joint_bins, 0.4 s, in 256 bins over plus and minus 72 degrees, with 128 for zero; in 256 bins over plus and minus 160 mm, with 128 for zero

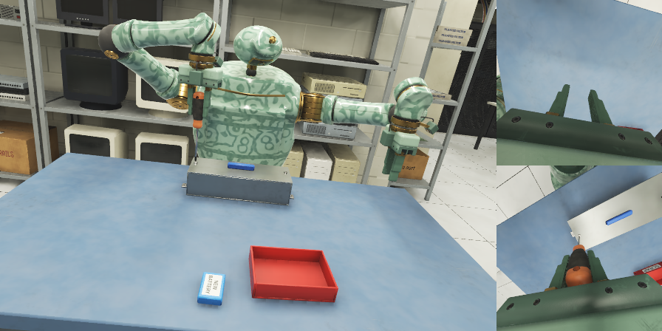R joints 143 37 -94 109 -97 121 -136, 427 -140 236, 1 0 -100, 21 98 0, 31. L joints 116 64 -81 92 151 -141 -6, 520 397 149, 0 0 -100, 100 -1 0, 36. Torso joints 204. Base. Camera 1380 -23 463, -93 4 -36, 0 99 12

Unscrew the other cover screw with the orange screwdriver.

125 129 131 129 125 131 211 0 128 128 128 128 128 128 128 84 128 128 128 128
